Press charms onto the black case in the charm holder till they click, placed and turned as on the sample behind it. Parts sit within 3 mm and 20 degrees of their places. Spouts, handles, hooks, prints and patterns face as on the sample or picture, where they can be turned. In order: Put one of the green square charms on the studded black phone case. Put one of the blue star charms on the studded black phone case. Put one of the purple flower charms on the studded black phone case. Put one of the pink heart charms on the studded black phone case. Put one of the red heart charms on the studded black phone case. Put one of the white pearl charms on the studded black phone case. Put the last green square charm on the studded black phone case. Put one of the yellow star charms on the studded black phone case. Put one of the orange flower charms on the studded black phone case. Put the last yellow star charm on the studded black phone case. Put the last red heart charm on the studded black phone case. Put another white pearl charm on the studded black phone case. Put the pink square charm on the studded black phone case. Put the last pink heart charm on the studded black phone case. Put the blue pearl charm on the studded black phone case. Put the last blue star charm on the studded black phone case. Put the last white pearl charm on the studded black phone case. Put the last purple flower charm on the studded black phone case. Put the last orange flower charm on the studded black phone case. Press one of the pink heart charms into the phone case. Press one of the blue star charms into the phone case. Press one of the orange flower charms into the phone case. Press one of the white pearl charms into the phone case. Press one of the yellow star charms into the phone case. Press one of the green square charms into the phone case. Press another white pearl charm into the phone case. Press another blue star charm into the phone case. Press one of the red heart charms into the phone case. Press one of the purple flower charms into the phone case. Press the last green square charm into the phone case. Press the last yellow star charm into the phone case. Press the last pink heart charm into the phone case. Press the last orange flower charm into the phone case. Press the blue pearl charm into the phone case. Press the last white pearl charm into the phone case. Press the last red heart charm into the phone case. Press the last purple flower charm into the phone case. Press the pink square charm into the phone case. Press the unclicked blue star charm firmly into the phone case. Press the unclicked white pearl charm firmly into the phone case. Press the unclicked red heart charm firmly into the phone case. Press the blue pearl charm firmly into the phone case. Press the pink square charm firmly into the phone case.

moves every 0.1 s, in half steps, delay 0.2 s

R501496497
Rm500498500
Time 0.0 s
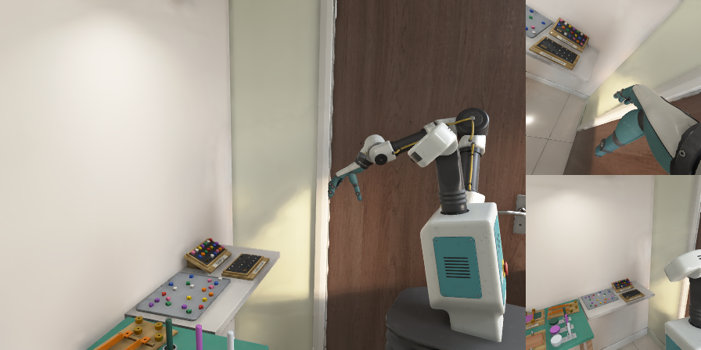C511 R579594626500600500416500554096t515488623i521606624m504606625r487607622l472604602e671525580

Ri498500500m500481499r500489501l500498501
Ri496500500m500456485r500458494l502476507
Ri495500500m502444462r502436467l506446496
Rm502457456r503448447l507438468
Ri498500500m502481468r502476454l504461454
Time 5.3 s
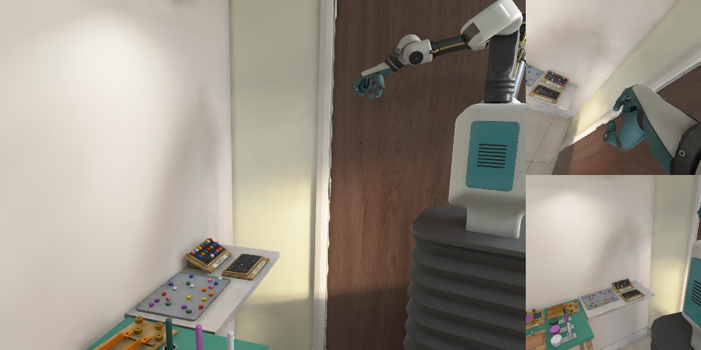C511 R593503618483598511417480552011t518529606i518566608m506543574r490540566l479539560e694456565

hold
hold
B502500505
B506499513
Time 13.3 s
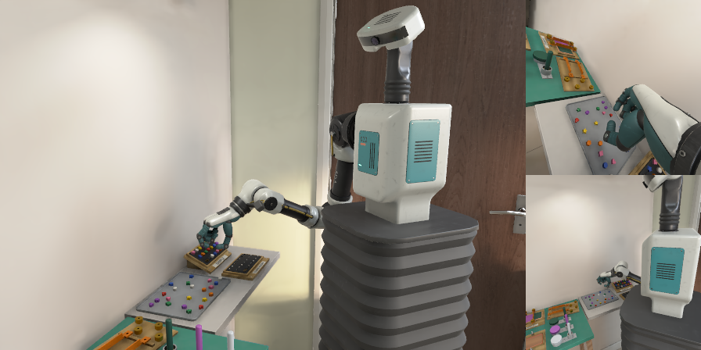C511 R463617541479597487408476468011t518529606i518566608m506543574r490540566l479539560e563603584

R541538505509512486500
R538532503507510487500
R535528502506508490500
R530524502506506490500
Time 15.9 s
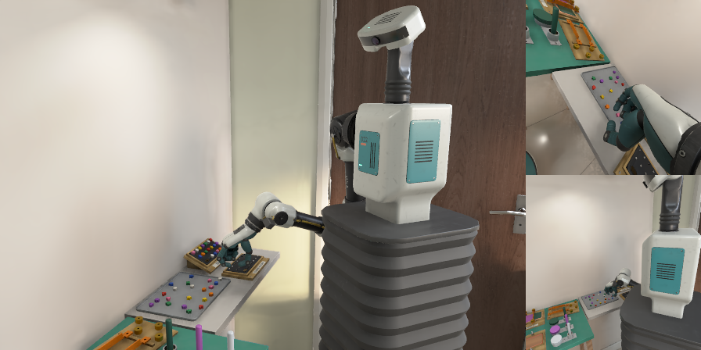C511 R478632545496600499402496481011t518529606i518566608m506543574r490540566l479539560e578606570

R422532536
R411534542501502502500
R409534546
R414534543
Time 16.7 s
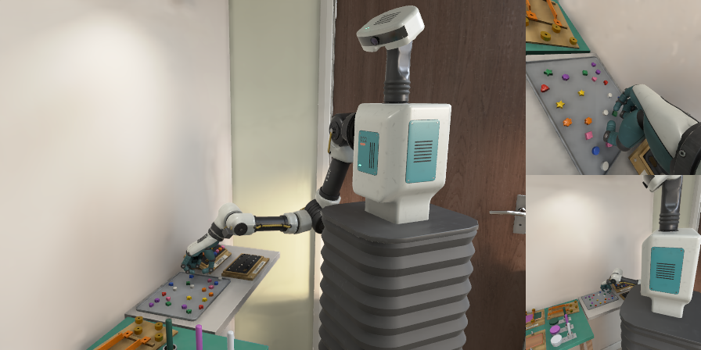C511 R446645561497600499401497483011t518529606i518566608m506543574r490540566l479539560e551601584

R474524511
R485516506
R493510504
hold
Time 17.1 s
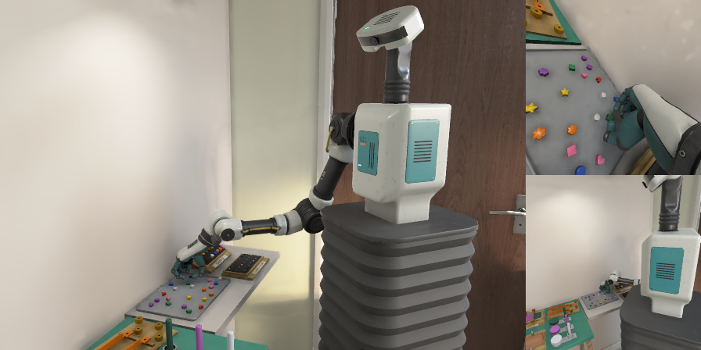C511 R438652565496600499401496484011t518529606i518566608m506543574r490540566l479539560e543600582

hold
hold
hold
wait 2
R504496498
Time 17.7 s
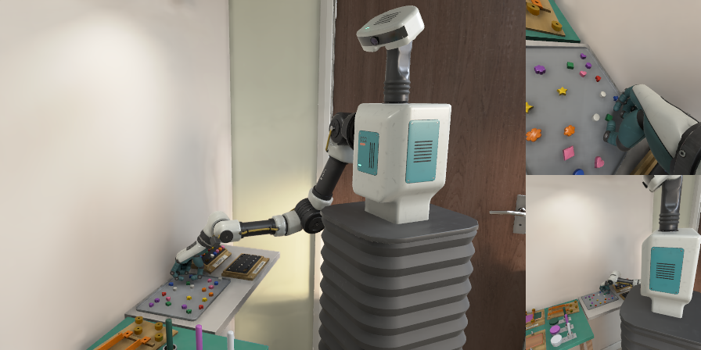C511 R437653566496600499401496484011t518529606i518566608m506543574r490540566l479539560e542600581

hold
R502496499
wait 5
R502502499500502500500
R501506497
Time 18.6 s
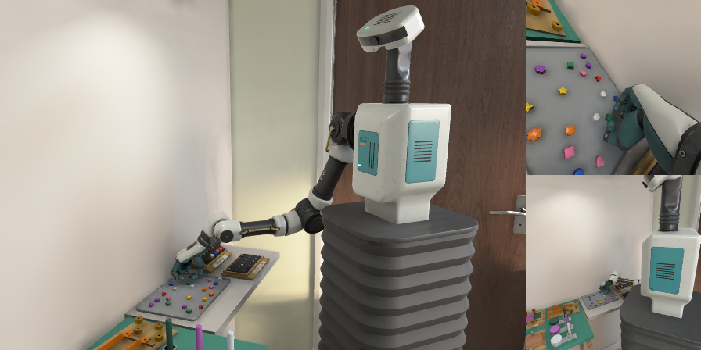C511 R437653566496600499401496484011t518529606i518566608m506543574r490540566l479539560e542600581

R501512497
R501512497
R502512499
R502508499
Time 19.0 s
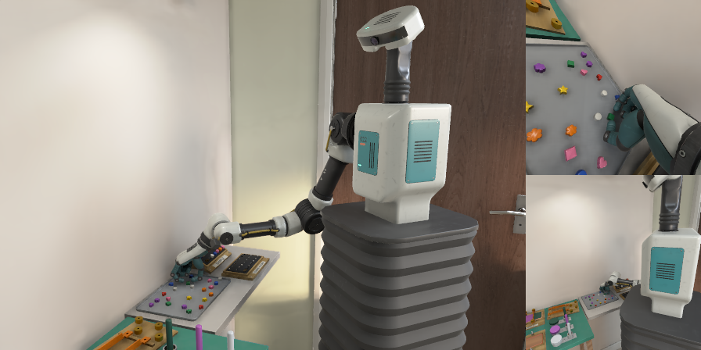C511 R437655566496600499401496485011t518529606i518566608m506543574r490540566l479539560e542600580

hold
R502502499
hold
Rt499499501
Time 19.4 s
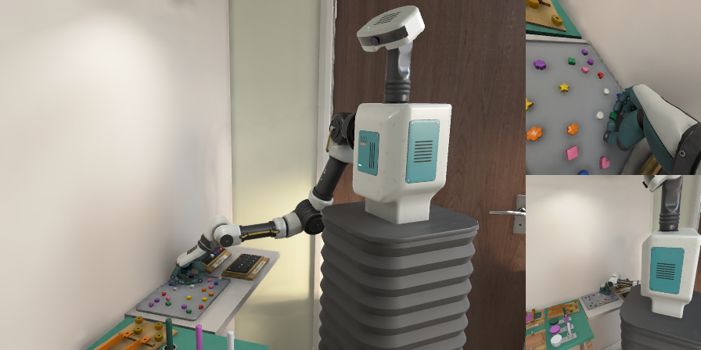C511 R437656566496600499401496485010t518529606i518566608m506543574r490540566l479539560e542600580

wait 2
R501498497t500505500i500495500
R503496496
R503494496i500495500
Ri501495500
R502496499i501495500
Rt500497500i501495500
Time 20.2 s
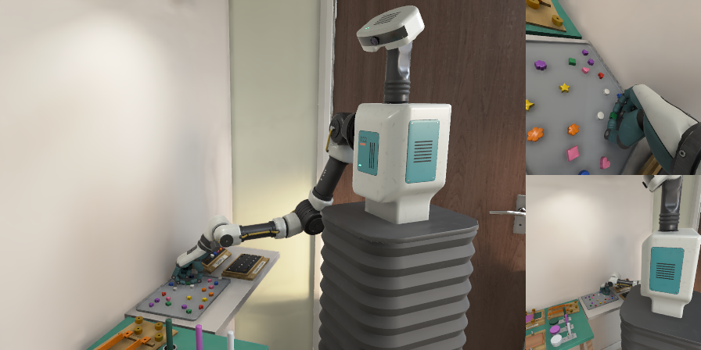C511 R438656566496600499401496485004t518533606i518561608m506543574r490540566l479539560e542600579

Rt500498500i500499499
Rt500500499m500500498r500500498l500500498
Rt500503499i500499499m500500497r500500497
R502494499i500498499m500500497l500500497
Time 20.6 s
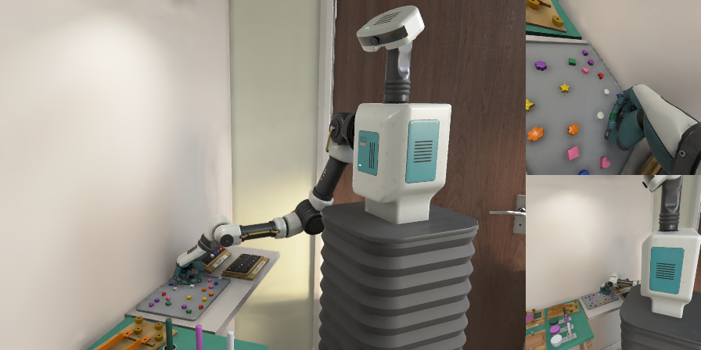C511 R438656566496600499401496485004t518531606i519557608m506543574r490540566l479539560e542600580

R501488497m500500497r500501498l500501498
R501480497t500501500i500497499r500501498
R502476499
R505472502500502500500m500500499
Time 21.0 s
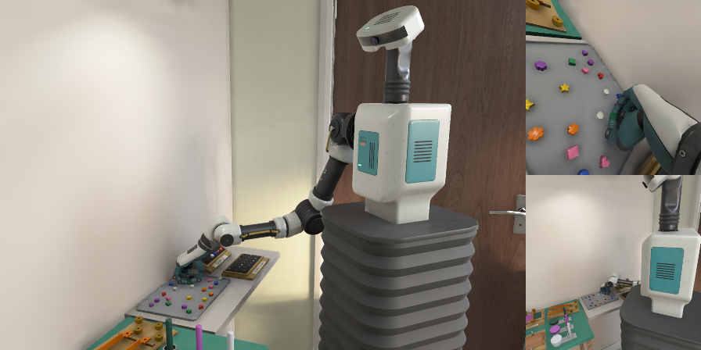C511 R438655566496600499401496485002t518533606i518558608m506544571r490540563l478539557e543600580

R510468506500506500500t500501499
R523470513500510500500
R536472522500514500500
R551476532500516500500
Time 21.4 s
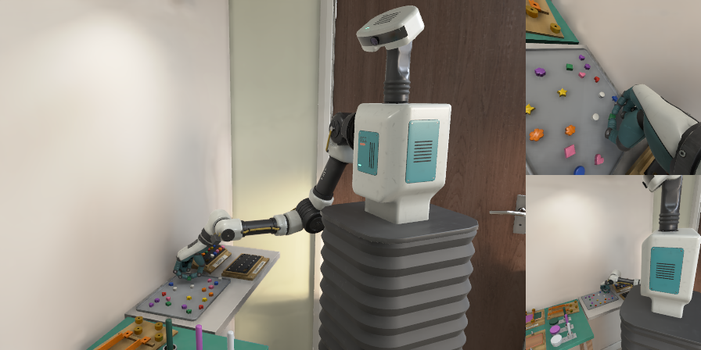C511 R438650566496600499401496486002t518533606i518557608m506544569r490541562l478540556e544600582

R563482542500518500500
R572488546500518500500
R575494549500520500500
R579496551500520500500
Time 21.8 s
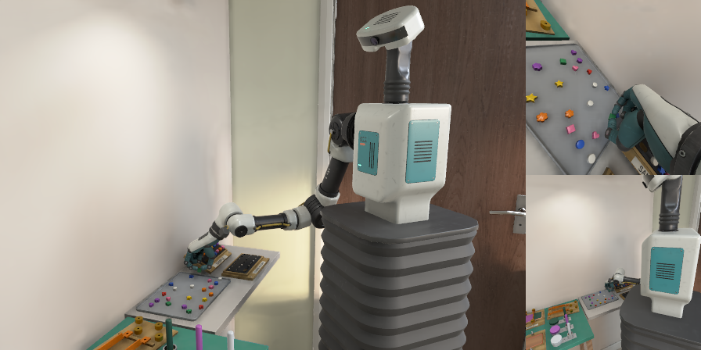C511 R448646573496600500400496498002t518533606i518557608m506544569r490541562l478540556e553598592

R579498551502520499500
R575498549501518497500
R569500545499518498500
R562500540500520500500
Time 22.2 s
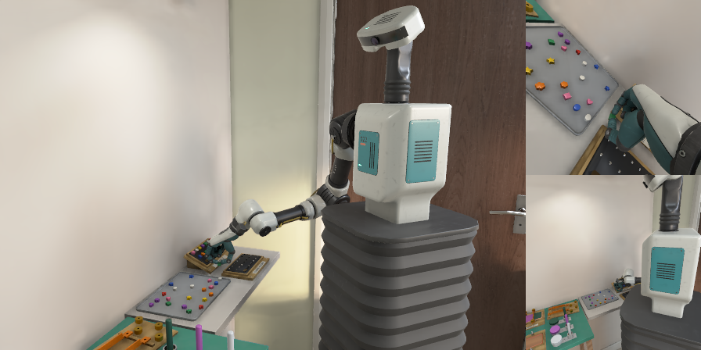C511 R464645584495600501401495512002t518533606i518557608m506544569r490541562l478540556e566589608

R551502532500520500500
R538504525500518500500
R527508517500516500500
R517506511502512499500
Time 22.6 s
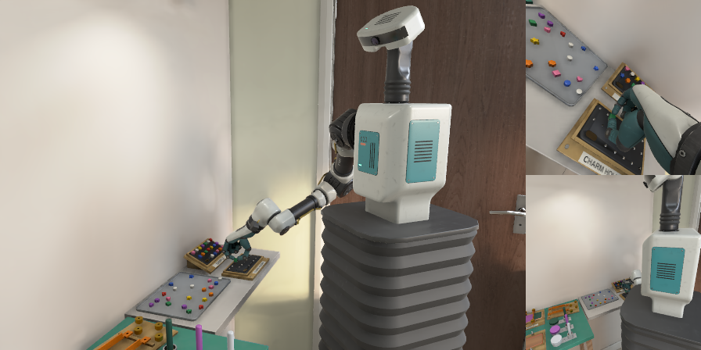C511 R477646592496600501403495525002t518533606i518557608m506544569r490541562l478540556e573577620

R509504504501508497500
R504502500
R502500499500502500500
R499498498
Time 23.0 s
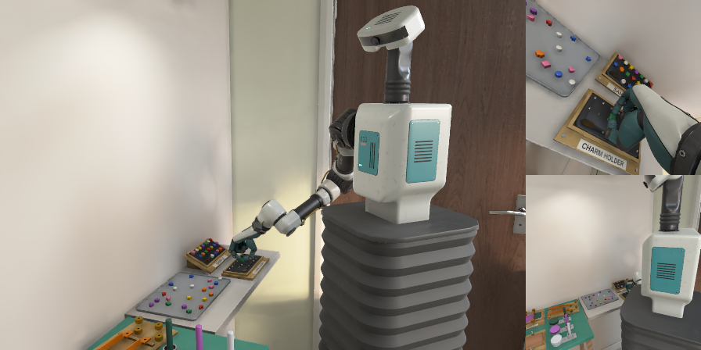C511 R482647596496600502406496534002t518533606i518557608m506544569r490541562l478540556e576575621

hold
hold
hold
hold
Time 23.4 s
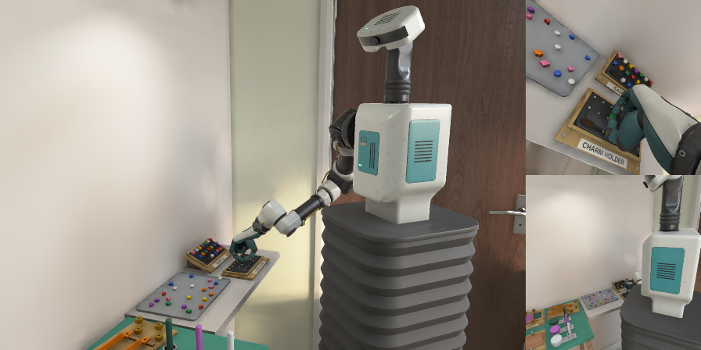C511 R482647596496600501406496534002t518533606i518557608m506544569r490541562l478540556e576576621

hold
R496500497
hold
R498498496
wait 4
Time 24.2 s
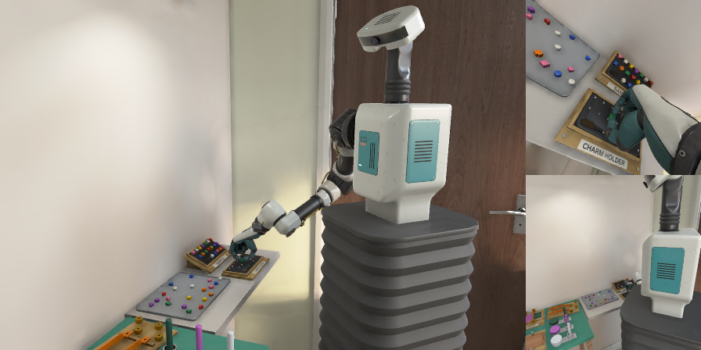C511 R481647596496600501406496534002t518533606i518557608m506544569r490541562l478540556e576576620

hold
R496502497500502500500
R496506497500504500500
R496510497500506500500
R496510497500506500500
R496510497
R496506497
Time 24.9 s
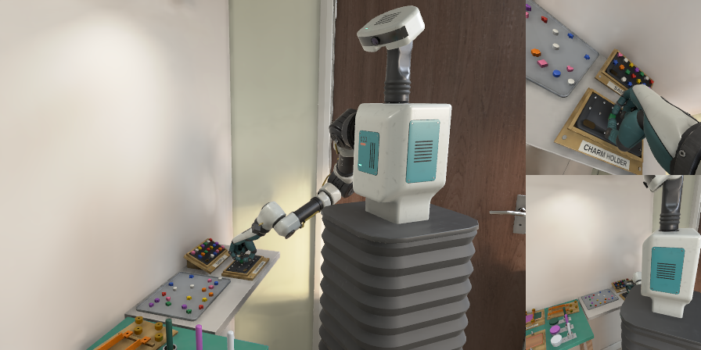C511 R481649596496600501407496537002t518533606i518557608m506544569r490541562l478540556e577579618

R499504498
hold
hold
Rt500501500i500499500
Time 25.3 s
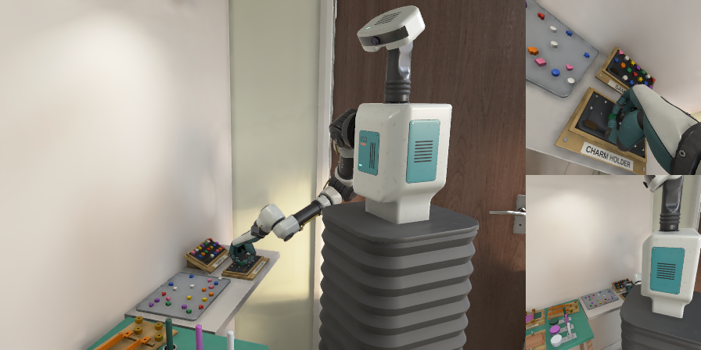C511 R481651596496600501408496538002t518534606i518557608m506544569r490541562l478540556e577581616

Rt500500501i500499500
Rt500498500i500502500
Rt500496500i500504500
hold
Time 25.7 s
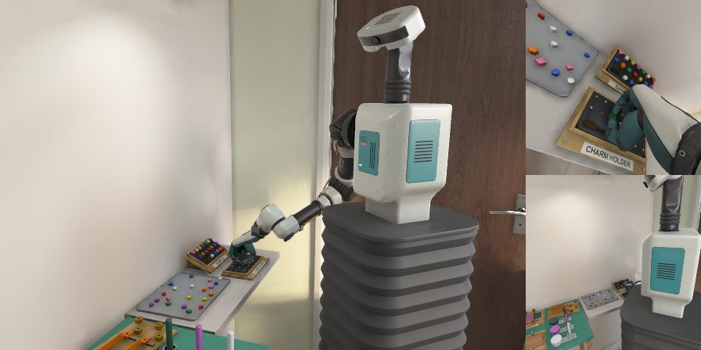C511 R481651596496600501408496538002t518534606i518557608m506544569r490541562l478540556e577581616

Rt500499500i499504500m500500501r500500501l500500501
Rt500501500m500500503r500500502l500500502
Rm500500504
Rm500500502r500500502
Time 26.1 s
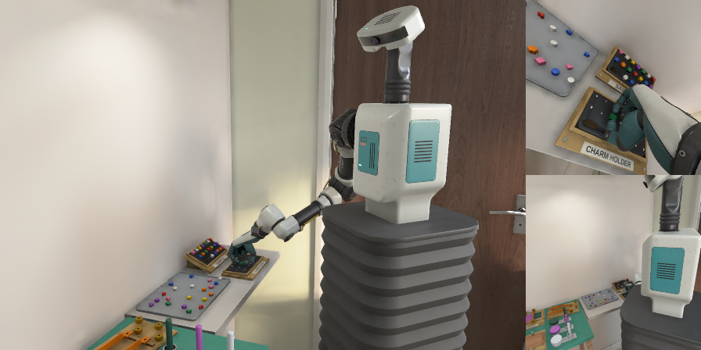C511 R481651596496600501408496538007t518530606i518561608m506544569r490541562l478540556e577581615

Rm500500502r500500502l501500501
hold
Rr500499501
Rr500499501l500499501
Rt500497500i500503500
R498494496
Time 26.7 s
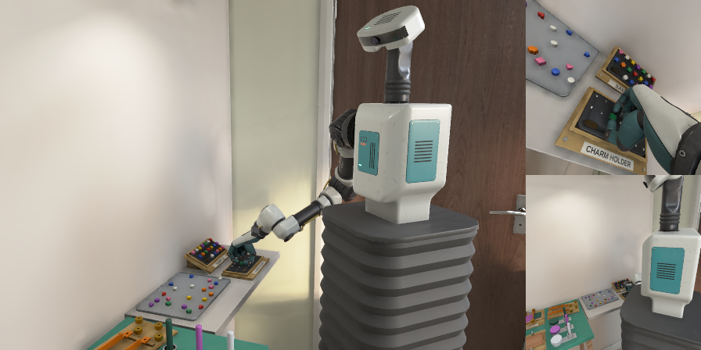C511 R481651596496600501408496538007t518531606i518563608m507543574r490540566l479540559e577581615

R498488496
R499480498m500500501
R499476498
R493474495500506500500
R485472488496514500500
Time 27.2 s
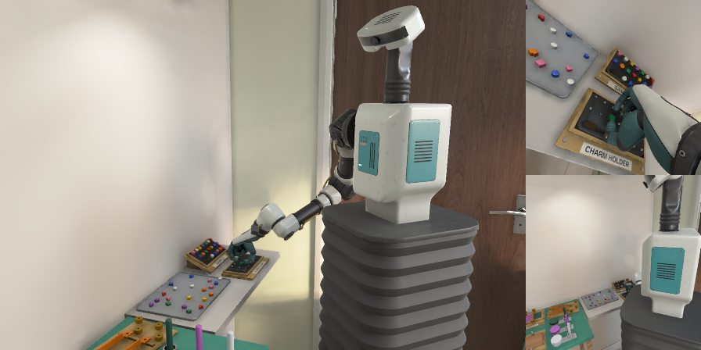C511 R481649596496600501408496538011t518528606i518566608m507543574r490540566l479539559e577580617

R469472480493522504500
R454476472493528504500
R441482465491532505500
R430486458492534506500
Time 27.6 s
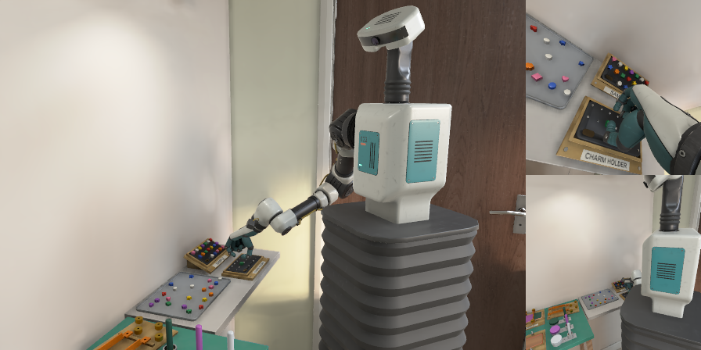C511 R478644594495600499411496546011t518528606i518566608m507543575r490540566l479539559e574580617

R422492455493534508500
R418498451493534508500
R418498451491534509500
R417498449491536509500
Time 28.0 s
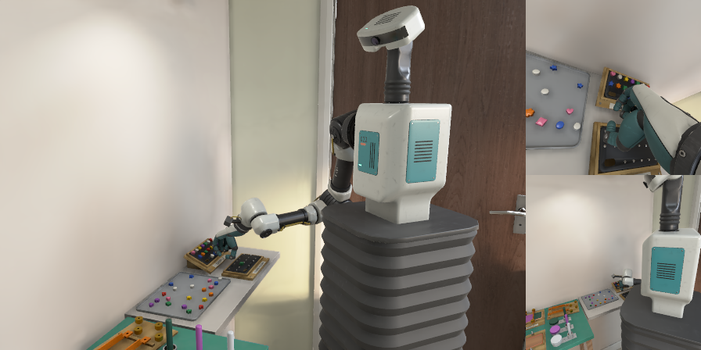C511 R464641586490599495425496566011t518528606i518566608m507543575r490540566l479539559e565597597

R418502451493536508500
R419508452494534510500
R425514456495534512500
R430520458495534512500
